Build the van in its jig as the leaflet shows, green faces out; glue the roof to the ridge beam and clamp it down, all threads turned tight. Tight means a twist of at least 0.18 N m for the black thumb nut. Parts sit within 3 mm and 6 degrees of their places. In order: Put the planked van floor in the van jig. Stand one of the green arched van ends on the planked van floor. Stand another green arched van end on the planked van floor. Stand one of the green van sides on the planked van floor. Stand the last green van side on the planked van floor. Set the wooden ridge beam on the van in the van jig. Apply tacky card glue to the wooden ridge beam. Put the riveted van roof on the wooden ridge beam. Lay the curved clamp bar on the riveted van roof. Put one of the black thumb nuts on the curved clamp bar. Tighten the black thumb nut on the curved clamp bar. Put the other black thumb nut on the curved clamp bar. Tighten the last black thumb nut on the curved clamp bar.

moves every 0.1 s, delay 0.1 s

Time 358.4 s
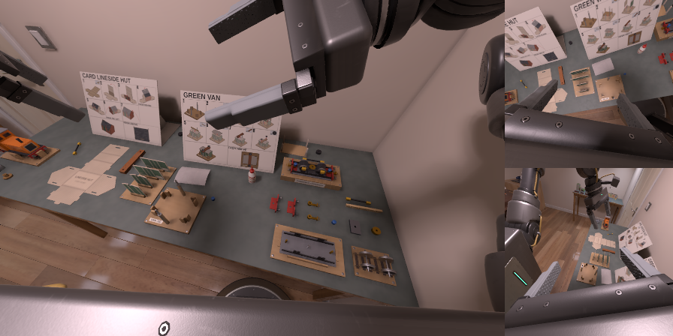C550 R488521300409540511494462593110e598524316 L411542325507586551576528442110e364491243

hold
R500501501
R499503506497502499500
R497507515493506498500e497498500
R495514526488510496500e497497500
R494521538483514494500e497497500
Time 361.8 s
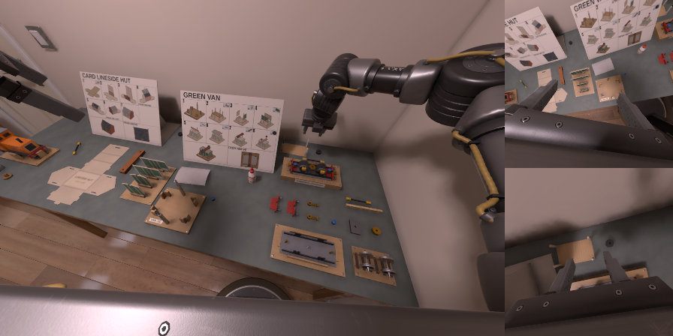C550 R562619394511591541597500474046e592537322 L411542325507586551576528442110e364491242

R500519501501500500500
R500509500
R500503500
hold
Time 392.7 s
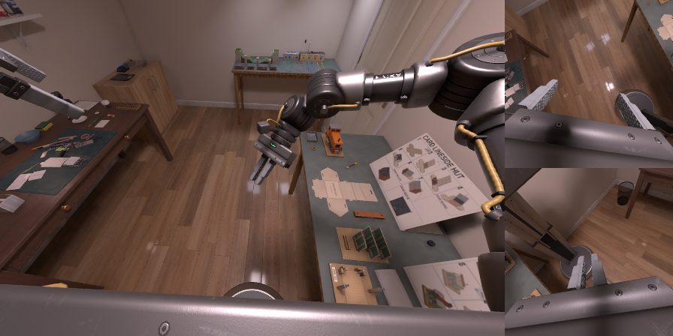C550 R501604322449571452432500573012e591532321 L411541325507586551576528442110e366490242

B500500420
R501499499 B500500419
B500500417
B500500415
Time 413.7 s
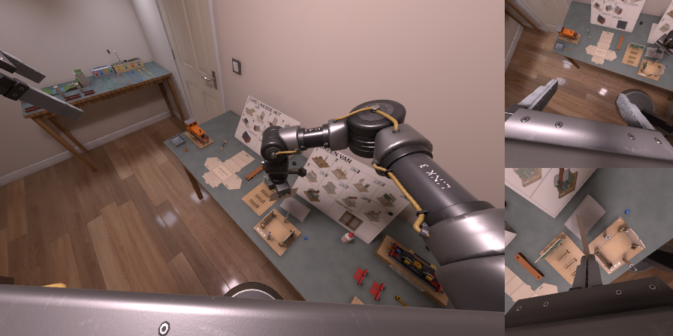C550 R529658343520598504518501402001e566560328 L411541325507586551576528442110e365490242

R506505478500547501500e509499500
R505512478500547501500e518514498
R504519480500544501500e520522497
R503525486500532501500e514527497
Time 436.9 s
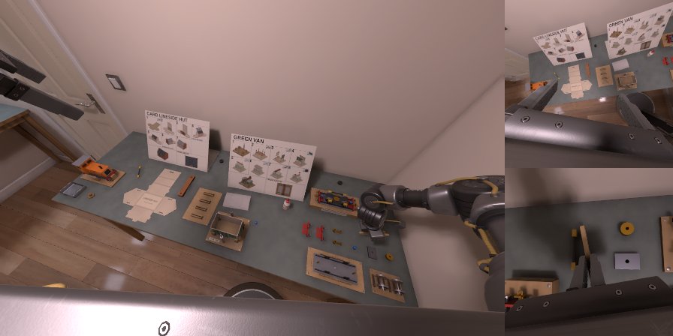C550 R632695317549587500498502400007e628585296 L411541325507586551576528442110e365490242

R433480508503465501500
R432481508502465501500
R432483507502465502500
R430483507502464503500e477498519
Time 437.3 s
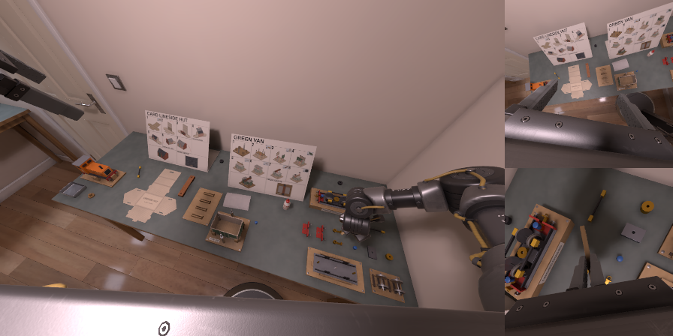C550 R605687320541587526545506411007e624584301 L411541325507586551576528442110e365490242

R430483506502465503500e475497520
R430484506502465503500e475497518
R429485505501464503500
R428485504501464503500
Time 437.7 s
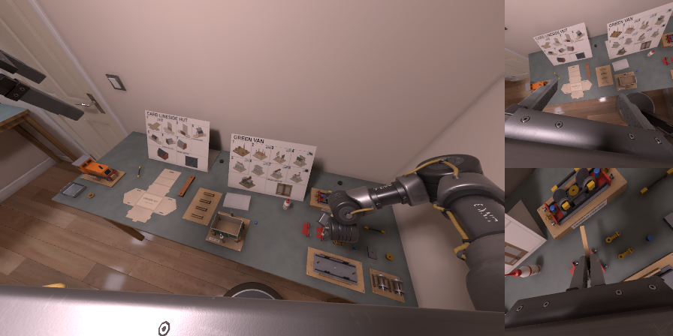C550 R573679323516587546586510449007e612583310 L411541325507586551576528442110e365490242

R428485503500464503500
R428486502500464504500e487493508
R427486502499464504500
R427486502499464504500
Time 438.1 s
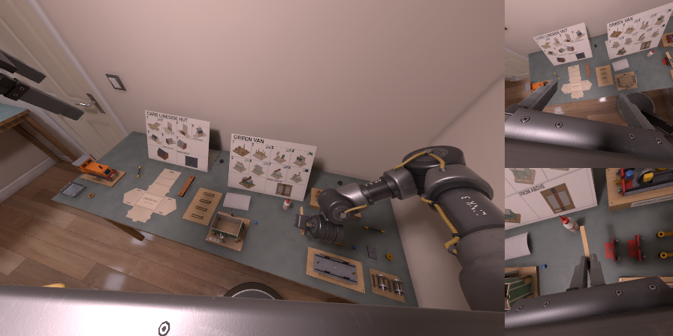C550 R547675323492588548599513491007e607581314 L411541325507586551576528442110e365490242

R427488501498464504500
R428489501498464504500e472494512
R427491501498463503500e465491516
R428492500498463503500e460492515
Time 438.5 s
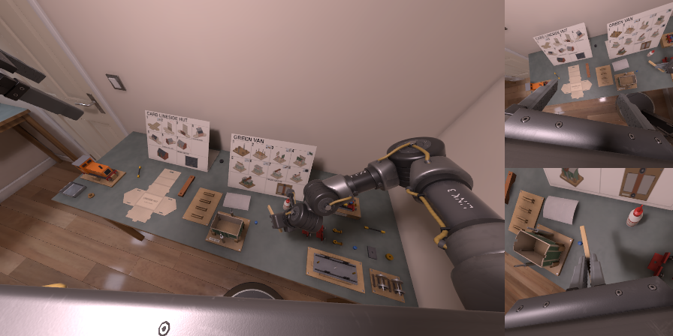C550 R518670324467588535590518540007e597579319 L411541325507586551576528442110e365490242

R429495499497463503500e454494513
R429498499496463502500e448494512
R431504499496464502500e441498509
R435511498497466501500
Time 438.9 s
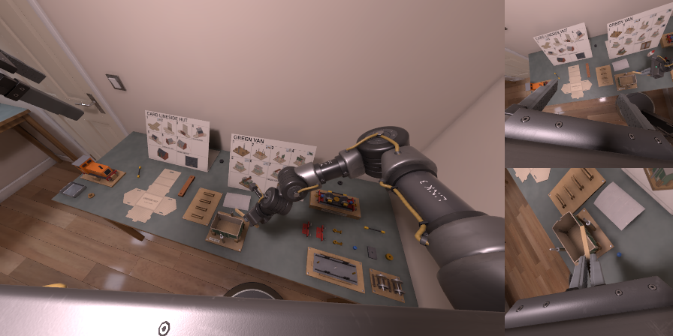C550 R489669323453588510557522579007e579576325 L411541325507586551576528442110e365490242

R453518498498475501500
R472522499499485501500
R488518500499493501500
R496510500500497500500
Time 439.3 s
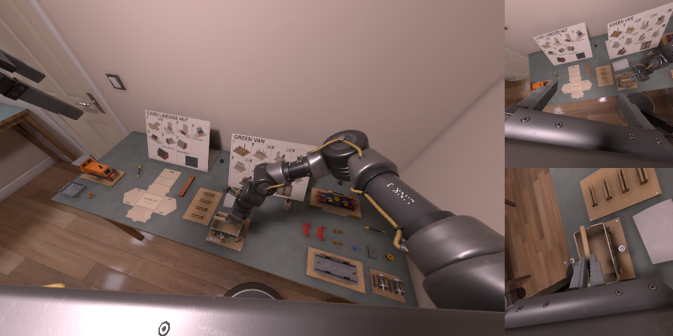C550 R472677322452587491529526592007e557580324 L411541325507586551576528442110e366490242

hold
R500501500
hold
hold
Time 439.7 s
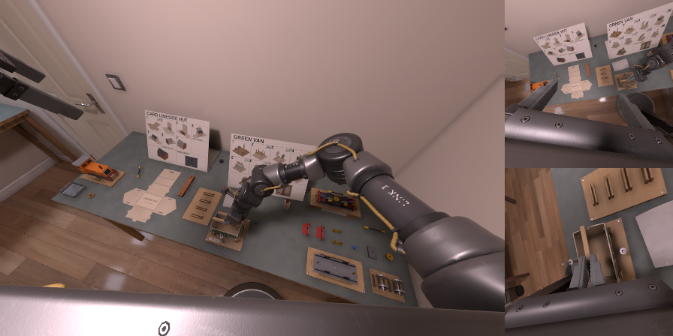C550 R471677322452587491528525593007e556581324 L411540325507586551576528442110e365490242

hold
hold
hold
R501503500
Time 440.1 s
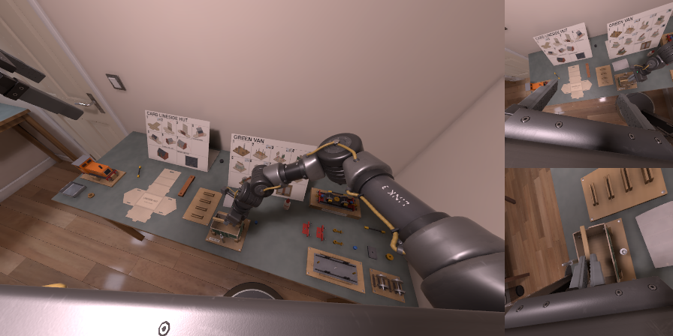C550 R471677322452587491528525593007e556581324 L411541325507586551576528442110e365490242

R500506500
R500507499
R500507499
R499504500
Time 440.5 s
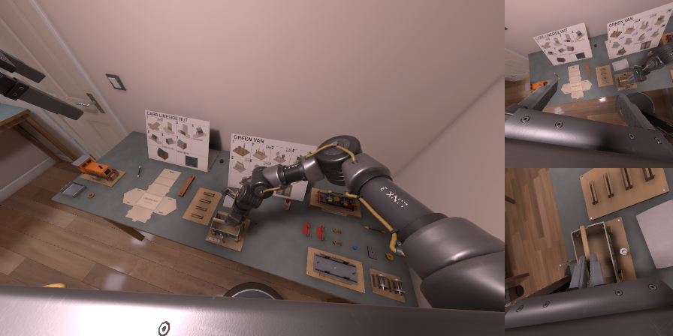C550 R471680322452587491528525593007e556582324 L411541325507586551576528442110e365490242

R497502501500500501500
R498502501500500504500
R499504500501500506500
R501504500
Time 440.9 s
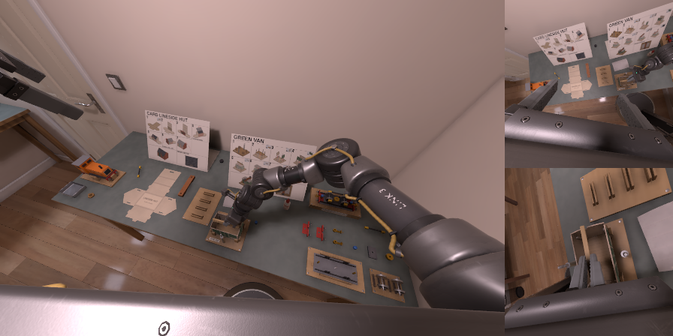C550 R470681323449586491527526593007e556584323 L411541325507586551576528442110e365490242

R501504500501500502500
R501503501
R501502501
R501501502
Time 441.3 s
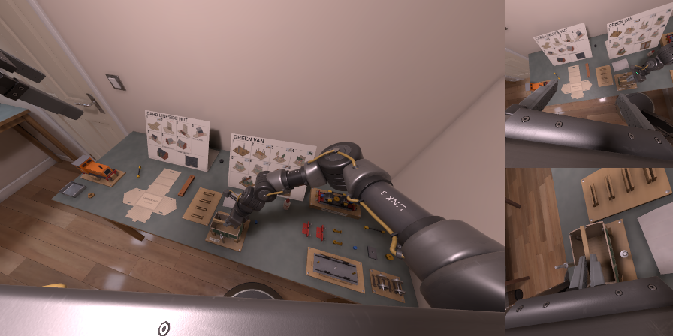C550 R470682323446584492526526593007e558587322 L411540325507586551576528442110e365490242

R501501502501500499500
R501501501507500497500
R500501500513500496500
R500501500517500495500
